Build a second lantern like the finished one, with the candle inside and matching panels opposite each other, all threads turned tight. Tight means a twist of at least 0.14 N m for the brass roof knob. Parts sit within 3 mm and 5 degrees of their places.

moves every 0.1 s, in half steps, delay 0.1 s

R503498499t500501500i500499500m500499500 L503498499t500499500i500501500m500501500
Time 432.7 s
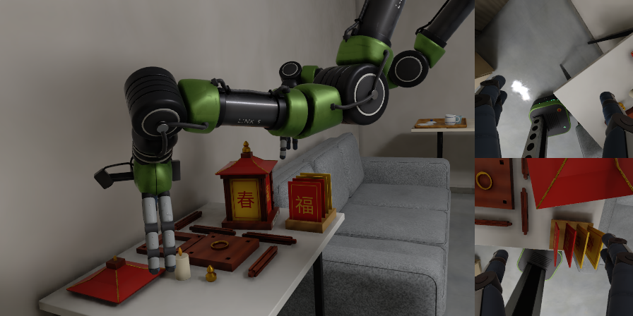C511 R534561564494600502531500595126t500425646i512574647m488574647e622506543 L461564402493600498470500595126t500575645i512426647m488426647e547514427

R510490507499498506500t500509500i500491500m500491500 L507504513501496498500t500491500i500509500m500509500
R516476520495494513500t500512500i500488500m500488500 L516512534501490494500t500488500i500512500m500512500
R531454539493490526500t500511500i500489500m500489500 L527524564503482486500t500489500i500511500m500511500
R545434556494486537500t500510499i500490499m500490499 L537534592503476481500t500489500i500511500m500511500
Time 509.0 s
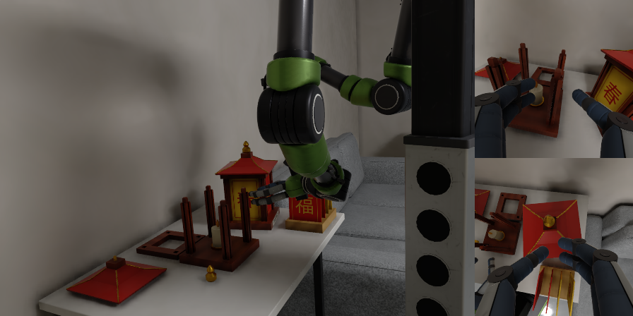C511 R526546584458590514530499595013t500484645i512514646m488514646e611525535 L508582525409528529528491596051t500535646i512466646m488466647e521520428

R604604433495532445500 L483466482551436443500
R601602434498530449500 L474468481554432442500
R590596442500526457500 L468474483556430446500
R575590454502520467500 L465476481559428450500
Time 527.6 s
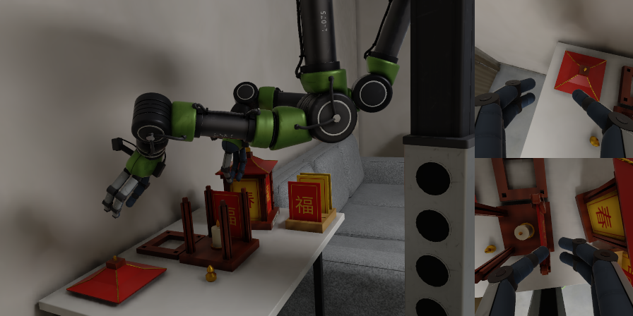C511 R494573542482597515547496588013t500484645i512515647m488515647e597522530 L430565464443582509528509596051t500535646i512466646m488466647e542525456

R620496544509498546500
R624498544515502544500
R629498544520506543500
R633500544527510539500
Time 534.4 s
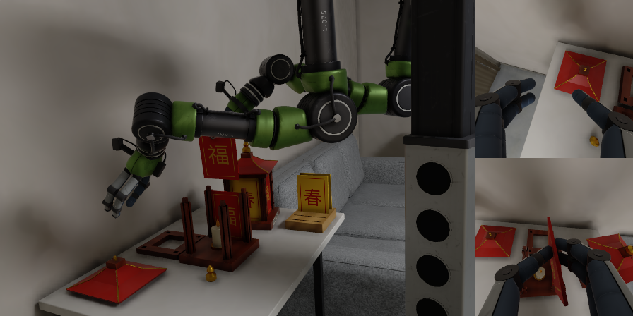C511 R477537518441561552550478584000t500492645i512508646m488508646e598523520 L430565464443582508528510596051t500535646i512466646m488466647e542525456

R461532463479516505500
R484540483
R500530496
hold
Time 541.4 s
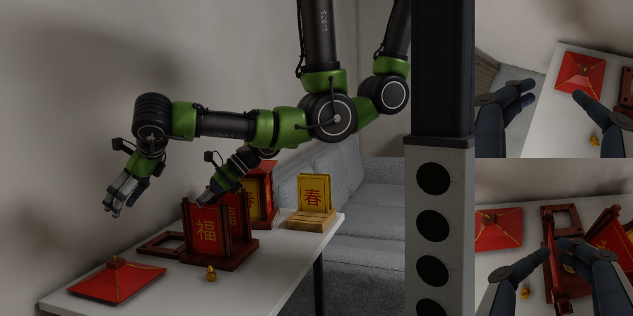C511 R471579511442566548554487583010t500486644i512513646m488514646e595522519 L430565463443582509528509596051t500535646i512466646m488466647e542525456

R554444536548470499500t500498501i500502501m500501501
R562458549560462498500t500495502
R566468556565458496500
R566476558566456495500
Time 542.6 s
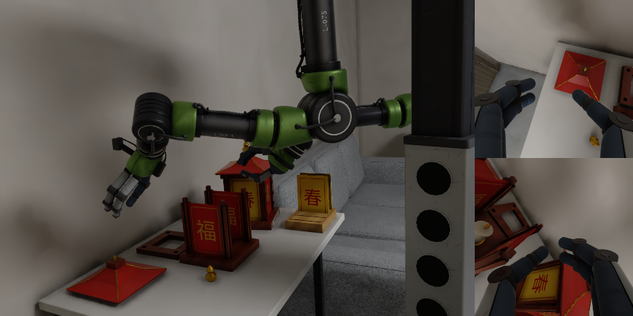C511 R502566540412524541491407536014t500484646i512515647m488514647e635524525 L431565464443582509528509596051t500535646i512466646m488466647e542525456

R574496565564458473500
R576496566562460470500
R576496566561460467500
R578498567560460464500
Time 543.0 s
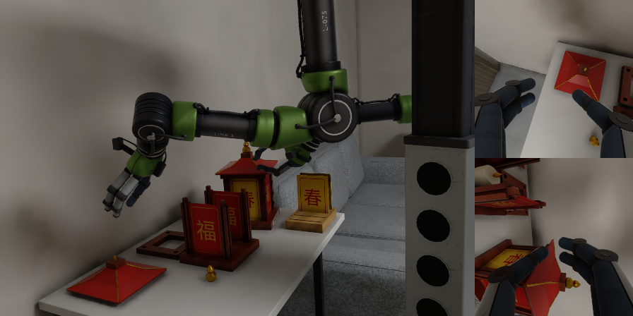C511 R514566551408527527471405496014t500484646i512515647m488514647e645522521 L431565464443582509528510596051t500535646i512466646m488466647e542525456

R580498568557460460500
R581500569555460457500
R582500567553462456500
R584500568551460452500
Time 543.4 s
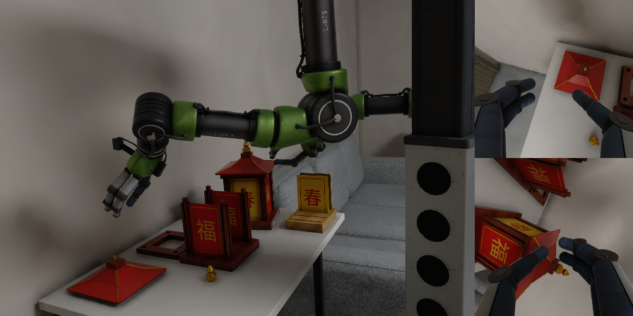C511 R528566562411542516455422457014t500484646i512515647m488514647e649520513 L431565464443582509528510596051t500535646i512466646m488466647e542525456

R586500569549460451500
R588502570546460448500
R589504571543460446500
R588508570539460444500
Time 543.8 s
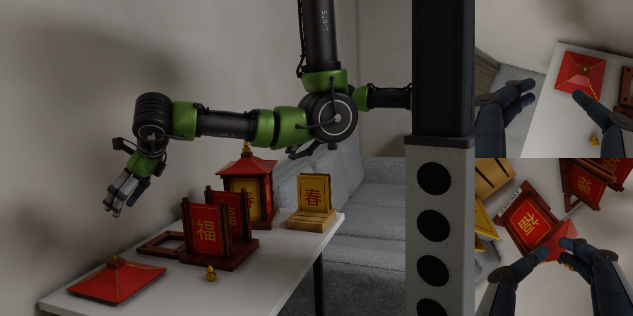C511 R543567574424564511450452428014t500484646i512515647m488514647e648519506 L431565464443582509528510596051t500535646i512466646m488466647e542525456

R587514567535460444500
R579526560527464449500
R566538551521470457500
R544546533513480471500
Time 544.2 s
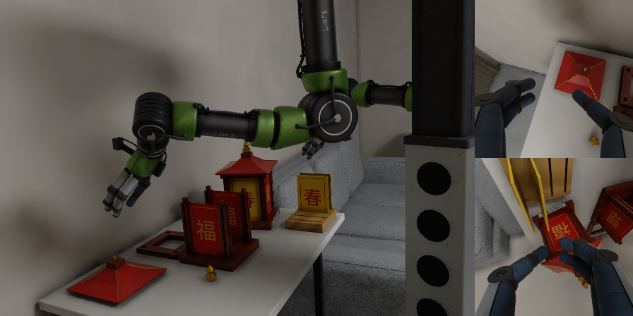C511 R557571585444582508458480411014t500484646i512515647m488514647e642520503 L431565464443582509528510596051t500535646i512466646m488466647e542525456

R523546517
R509532505
hold
hold
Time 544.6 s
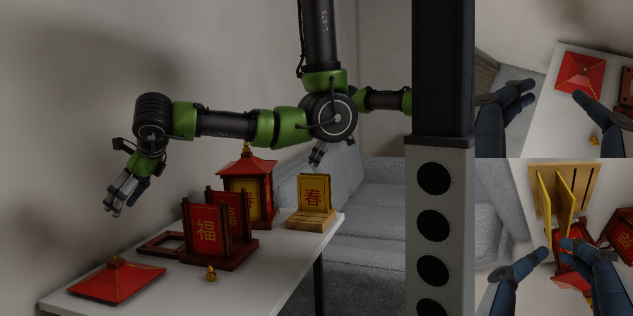C511 R560577587449586509461486409014t500484646i512515647m488514647e641521503 L431565464443582509528510596051t500535646i512466646m488466647e542525456

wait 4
R500500500
hold
hold
R501500498
hold
hold
hold
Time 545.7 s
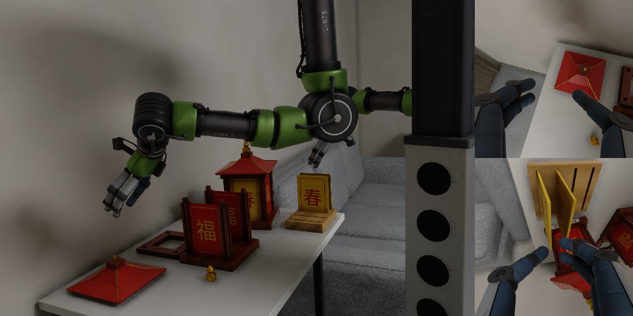C511 R560578587449586509461486409014t500484646i512515647m488514647e641521503 L431565464443582509528510596051t500535646i512466646m488466647e542525456

R500514500503498499500
R500532500
R498548499
R500556500
R500552500
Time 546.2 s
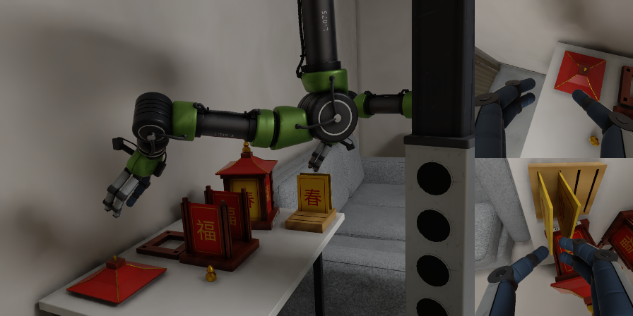C511 R560583587449586509461487409014t500484646i512515647m488514647e640521504 L431565464443582509528510596051t500535646i512466646m488466647e542525456

R503540499
R501524498
hold
hold
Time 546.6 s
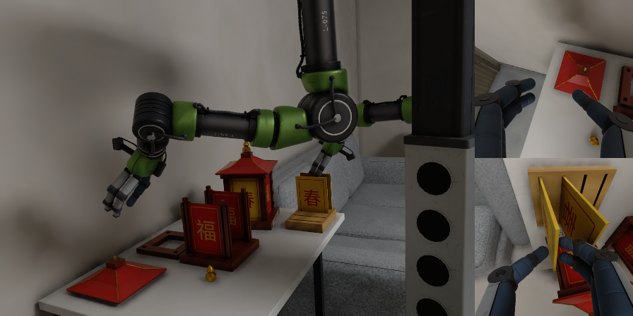C511 R559590587449586509461487409014t500484646i512515647m488514647e640521505 L431565464443582509528510596051t500535646i512466646m488466647e542525456

hold
Rt500504500i500496500m500496500
Rt500505500i500495500m500495500
Rt500505500i500495500m500495500
Rt500505500i500495500m500495500
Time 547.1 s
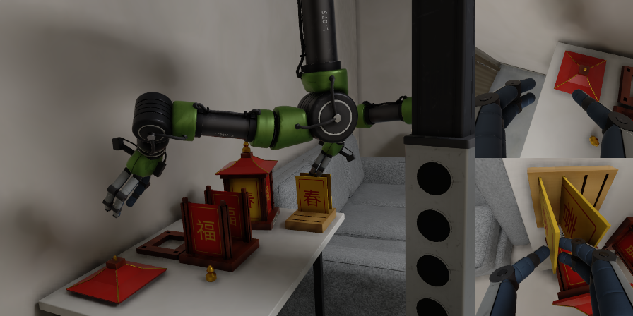C511 R559590587449586509461487409007t500488646i512512647m488511647e640521505 L431565464443582509528510596051t500535646i512466646m488466647e542525456

Rt500505500i500495500m500495500
Rt500503500i500495500m500495500
Rt500503499i500498499m500497499
R503500499t500509496i500494497m500493497
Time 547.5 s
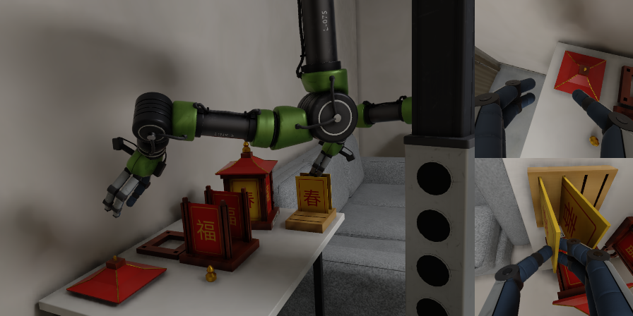C511 R560590587449586509461487409000t500491646i512508647m488508647e640521505 L431565464443582509528510596051t500535646i512466646m488466647e542525456

Rt500514493i500490495m500490495
Rt500515492i500489495m500489494
Rt500516492i500488495m500488494
Rt500515493
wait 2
R501474498
R500448500503498499500
R493420501506490497500
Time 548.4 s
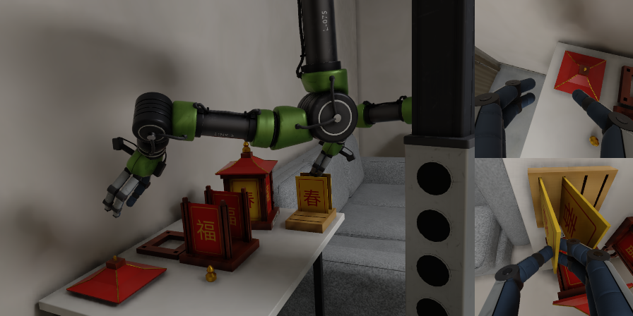C511 R560588587449586509461487409000t500492645i512508647m488508647e640521504 L431565464443582508528510596051t500535646i512466646m488466647e542525456

R485400499514480491500
R470380493524466485500
R456364485531454480500
R443360472533444477500
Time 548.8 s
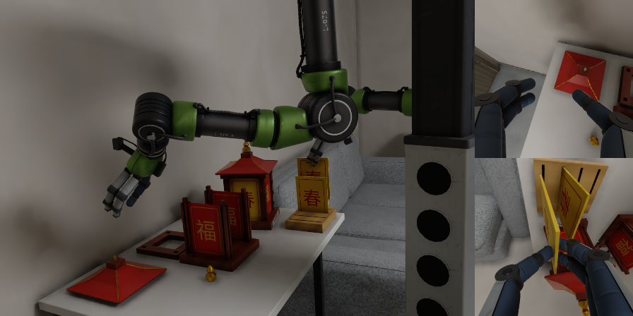C511 R556571586453588511474498404000t500492645i512508647m488508647e642521506 L431565464443582508528510596051t500535646i512466646m488466647e542525456

R434362458529442479500
R427374438520440484500
R421388423511442488500
R413406408501442494500
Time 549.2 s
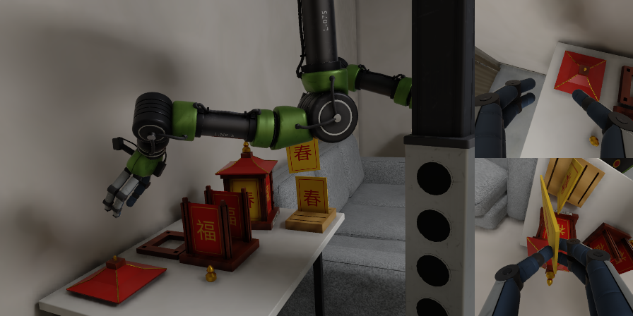C511 R545548579460591511508515402000t500492645i512508647m488508647e639523514 L431565464443582508528510596051t500535646i512466646m488466647e542525456

R406424400493442496500
R400444394485440499500
R396460390480440499500
R392474388479440498500
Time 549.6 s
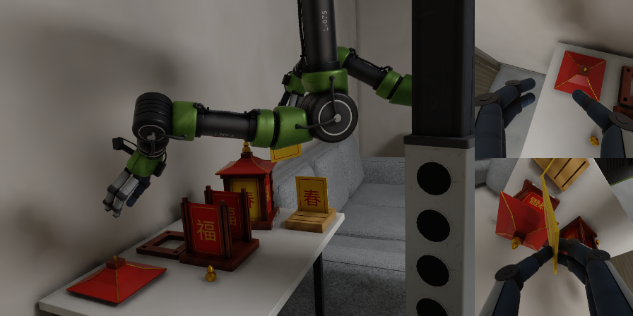C511 R528536561462592494541511410000t500492645i512508647m488507646e627525522 L431565464443582508528510596051t500535646i512466646m488466647e542525456

R391482385478440495500
R391490385476440494500
R392496383474440493500
R395504383474442493500
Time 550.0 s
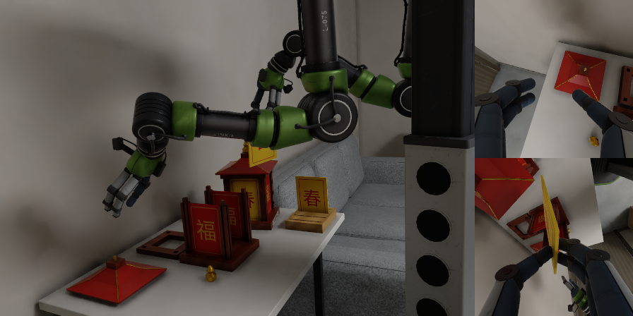C511 R510533542472591471571499429000t500492645i512508647m488507646e608525528 L430565464443582508528510596051t500535646i512466646m488466647e542525456

R399510387474446493500
R416524403479454493500
R434538424482466495500
R462548452488480498500
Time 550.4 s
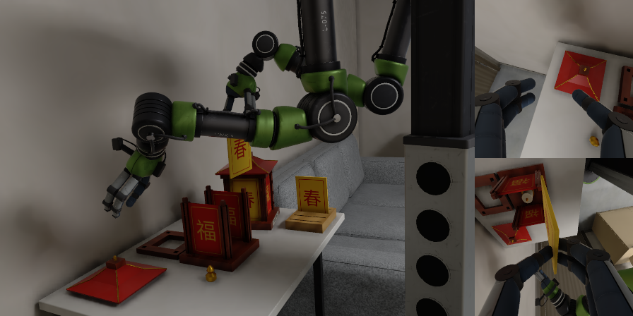C511 R494535523488587453589488455000t500492645i512508647m488507646e592521529 L430565464443582508528510596051t500535646i512466646m488466647e542525456

R483548477
R498536495
hold
hold
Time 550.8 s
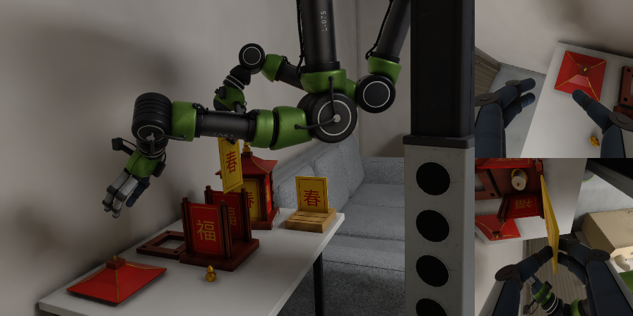C511 R490542518492586449591485461000t500492645i512508647m488507646e592521529 L430565464443582509528510596051t500535646i512466646m488466647e542525456

hold
hold
R503502499
R503506499502500501500
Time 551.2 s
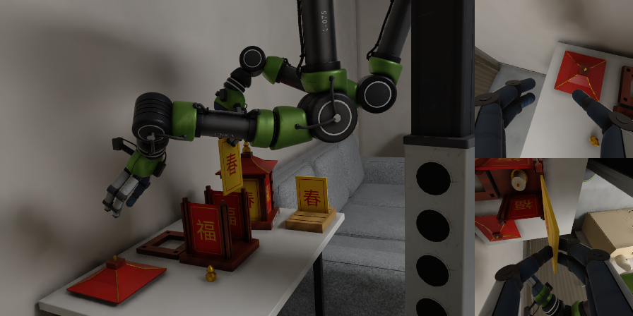C511 R490543518492585449591485461000t500492645i512508647m488507646e592521529 L430565464443582509528509596051t500535646i512466646m488466647e542525456

R503508499
R503508499504500502500
R503510499
R503512499
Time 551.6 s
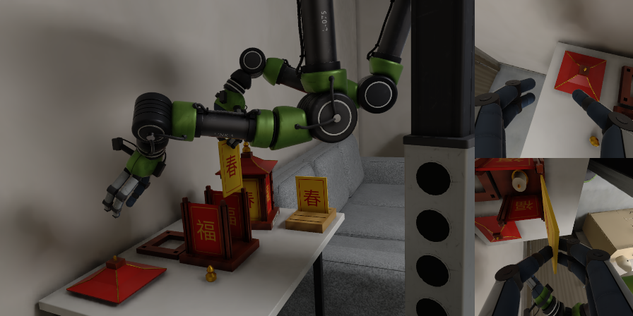C511 R490545518491586450591486461000t500492645i512508647m488507646e592521528 L430565464443582509528510596051t500535646i512466646m488466647e542525456

R503514499
R503514499
R504514500t500514494i500487494
R504514500
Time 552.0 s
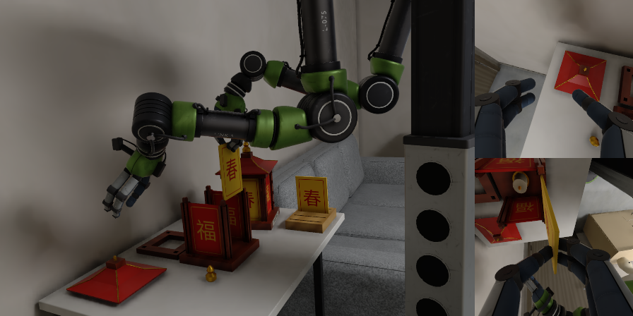C511 R490547518491586450591487461000t500492645i512508647m488507646e593521528 L430565464443582509528509596051t500535646i512466646m488466647e542525456

R504514500
R503512499
R503508499
hold
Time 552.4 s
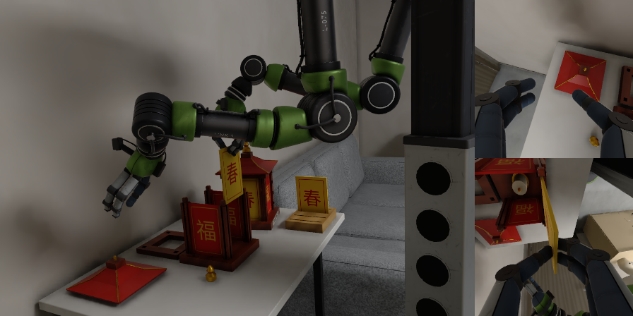C511 R490550518491586450591487461000t500492645i512507647m488507646e594522528 L430565464443582509528510596051t500535646i512466646m488466647e542525456

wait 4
R504498500
hold
hold
R504512500
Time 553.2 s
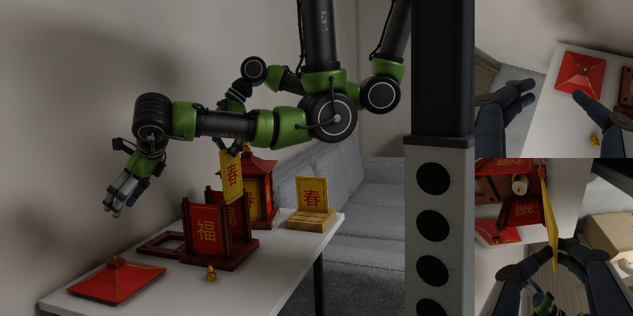C511 R490550518491586450591487461000t500492645i512507647m488507646e594522528 L430565464443582509528510596051t500535646i512466646m488466647e542525456

R504530500
R506554501500502500500
R504568500
R504582500499502502500
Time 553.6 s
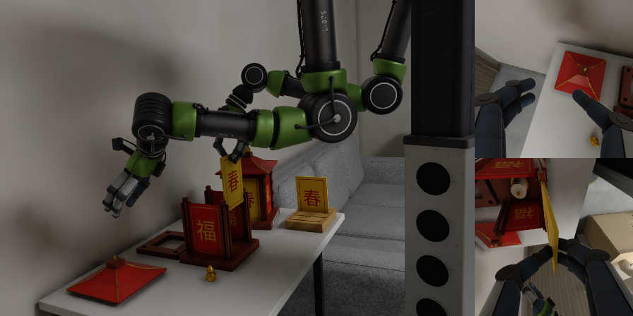C511 R490558518491586450591486460000t500492645i512507647m488507646e596522528 L430565464443582509528510596051t500535646i512466646m488466647e542525456

R503588499
R504590500
R504586500
R504576500
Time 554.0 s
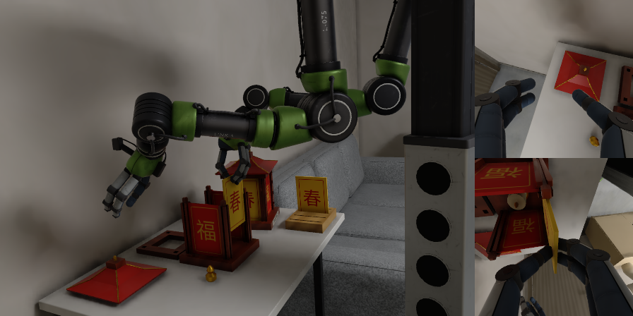C511 R490573518490586450591487460000t500492645i512507647m488507646e597523528 L430565464443582509528510596051t500535646i512466646m488466647e542525456

R504564500
R503548499
R503534499
R503524499
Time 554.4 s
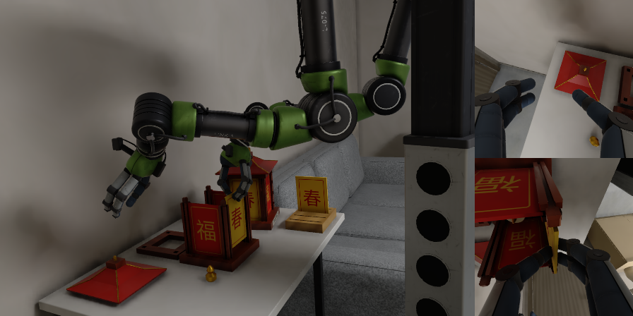C511 R490583518490586450591487460000t500492645i512507647m488507646e597522528 L430565464443582509528510596051t500535646i512466646m488466647e542525456

R503516499
R503514499
R503510499
hold
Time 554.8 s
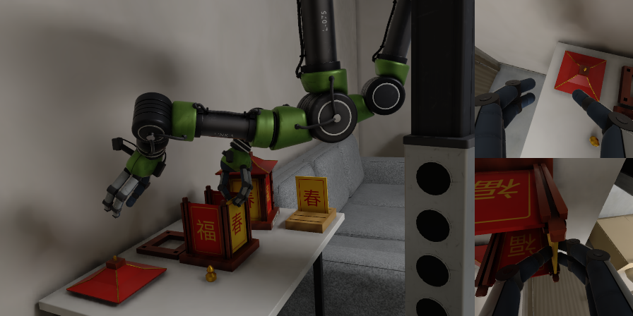C511 R490586518490586450591487460000t500492645i512507647m488507646e597522528 L430565464443582509528510596051t500535646i512466646m488466647e542525456

hold
R504500500
hold
hold
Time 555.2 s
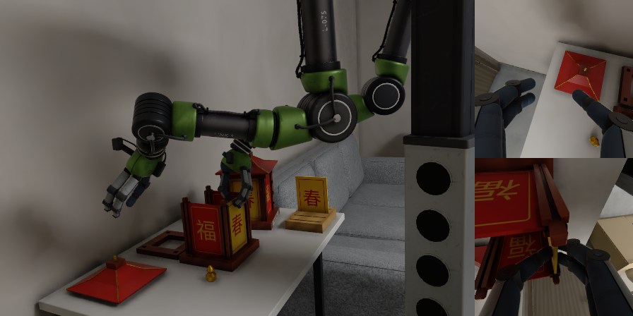C511 R490586518490586450591487460000t500492645i512507647m488507646e597522528 L430565464443582509528510596051t500535646i512466646m488466647e542525456

Rt500507497i500494498m500494498
Rt500499500i500499500m500499500
Rt500498500i500501500m500501500
R503500499t500498500i500503500m500503500
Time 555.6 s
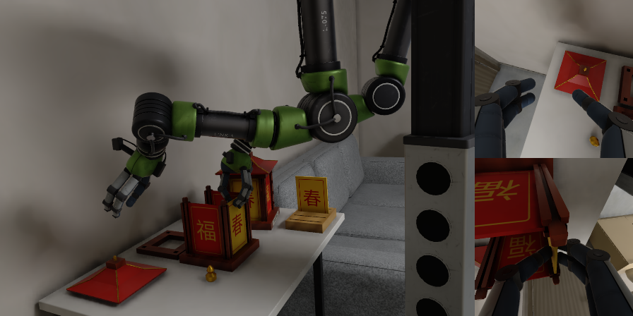C511 R490586518490586450591487460002t500490646i512508647m488508647e597522528 L430565464443582509528510596051t500535646i512466646m488466647e542525456

Rt500497500i500504500m500504500
Rt500493500i500507500m500507500
Rt500494500
hold
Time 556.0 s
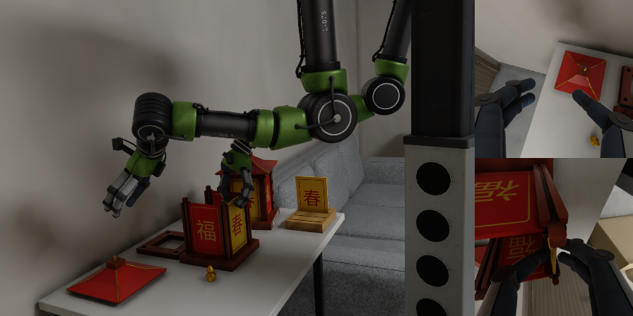C511 R490586518490586450591487460013t500484646i512514647m488514647e597522528 L430565464443582509528510596051t500535646i512466646m488466647e542525456

hold
hold
hold
hold
R503476504t500501500i500499500m500499500
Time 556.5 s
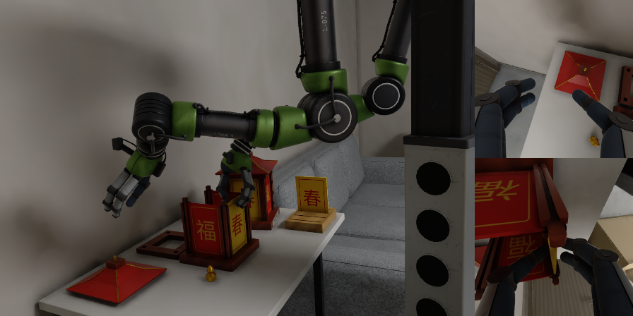C511 R490586518490586450591487460016t500483646i512516647m488516647e597522528 L430565464443582509528510596051t500535646i512466646m488466647e542525456

R505452507500502500500
R515432519497508501500
R529426531496518500500
R557430555491536500500
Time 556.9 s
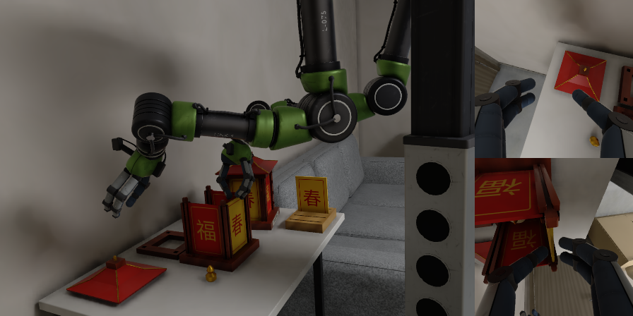C511 R492577521488585449589487456014t500483646i512515647m488515647e600523528 L430565463443582509528509596051t500535646i512466646m488466647e542525456

R581442577487554500500
R600460592487568500500
R608478599487574500500
R612490601489578499500
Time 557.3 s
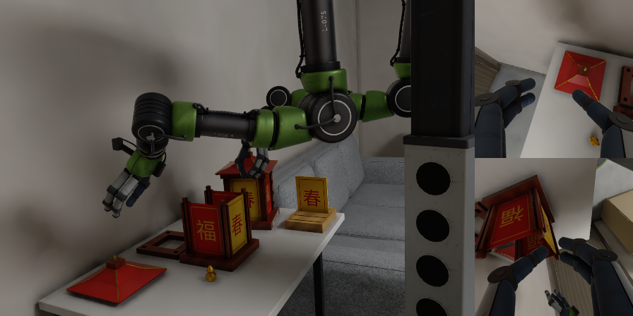C511 R506569535470582451568482429014t500484646i512515647m488515647e618525526 L431565464443582509528509596051t500535646i512466646m488466647e542525456

R612498601491578500500
R612500601495578502500
R614504600496578503500
R617504599500578504500
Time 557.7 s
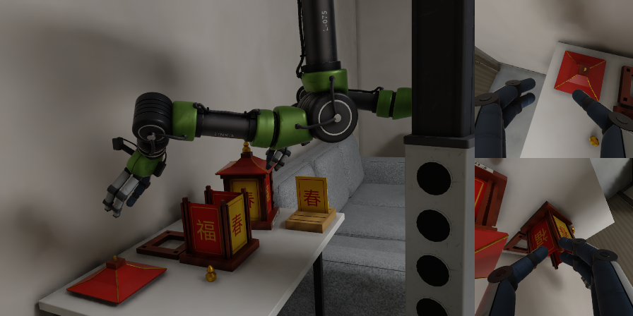C511 R525569553450579466530479407014t500484646i512515647m488515647e635524517 L431565464443582509528510596051t500535646i512466646m488466647e542525456

R618506597502578505500
R617510595504578509500
R615514591507574508500
R602522580507564508500
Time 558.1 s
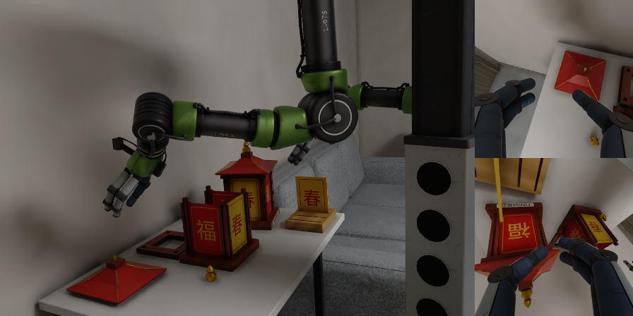C511 R544570570436577493487480403014t500484646i512515647m488515647e646520505 L431565464443582509528510596051t500535646i512466646m488466647e542525456

R585530566508552506500
R554542543507534504500
R529544522504518502500
R511534508
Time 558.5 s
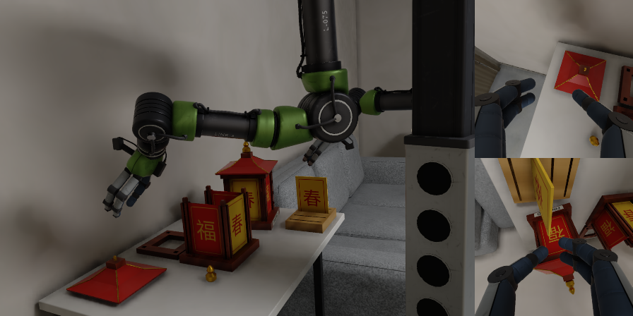C511 R555576579434575510465482408014t500484646i512515647m488515647e648518499 L431565463443582509528510596051t500535646i512466646m488466647e542525456

hold
hold
hold
hold
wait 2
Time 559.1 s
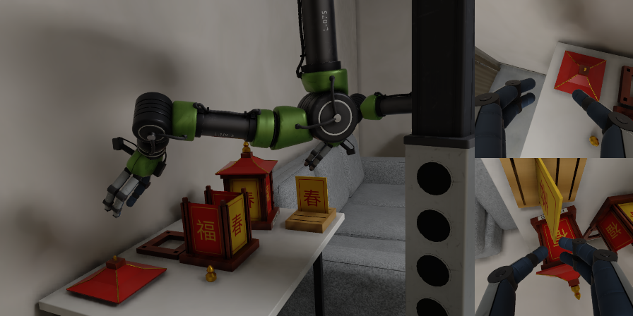C511 R555578580434575511464482408014t500484646i512515647m488515647e648518499 L431565464443582509528510596051t500535646i512466646m488466647e542525456

R498500499
hold
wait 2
R500506496504500497500
R498514492508500498500
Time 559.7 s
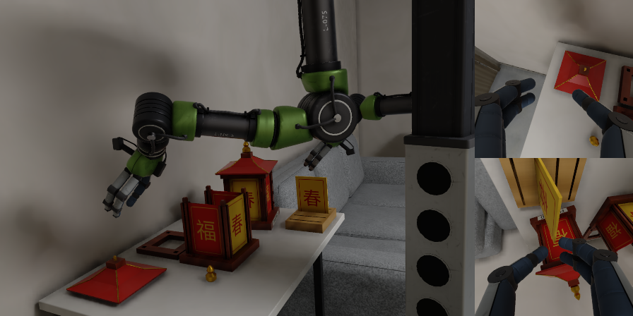C511 R555578580434575511464482408014t500484646i512515647m488515647e648518500 L431565464443582509528510596051t500535646i512466646m488466647e542525456

R496524486512502495500
R492532485514502494500
R493540487512500495500
R496548491509500496500
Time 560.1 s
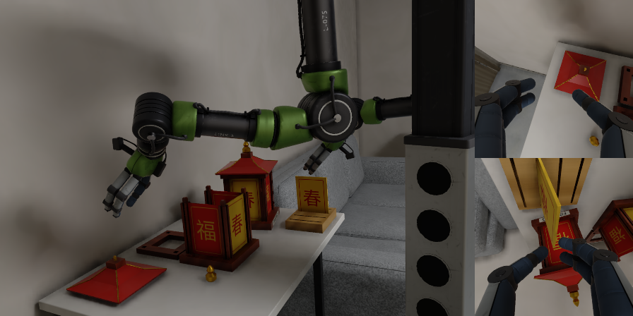C511 R554582578437576517463489408014t500484646i512515647m488515647e651518503 L431565464443582509528510596051t500535646i512466646m488466647e542525456

R500546496
R499538497
R501522498
R500510500
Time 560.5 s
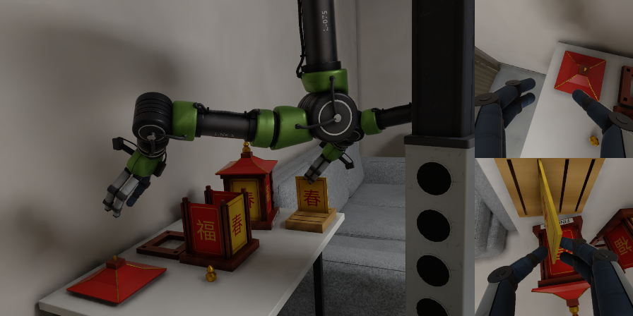C511 R553590577438576519463493407014t500484646i512515647m488515647e650519505 L431565464443582509528510596051t500535646i512466646m488466647e542525456

hold
hold
hold
Rt500506500i500494500m500494500
hold
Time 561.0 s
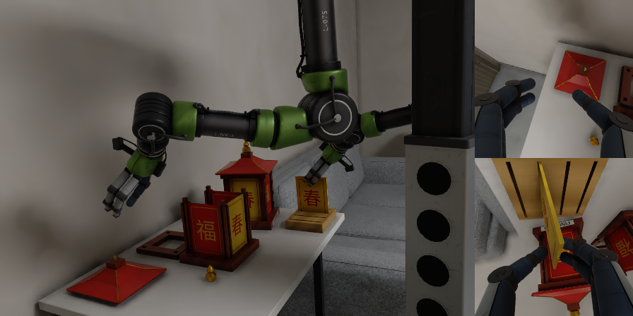C511 R553591577438576519463493407012t500485646i512514647m488514647e650519506 L431565464443582509528510596051t500535646i512466646m488466647e542525456

Rt500506500i500494500m500494500
Rt500506500i500494500m500494500
Rt500506500i500494500m500494500
Rt500506497i500495498m500495498
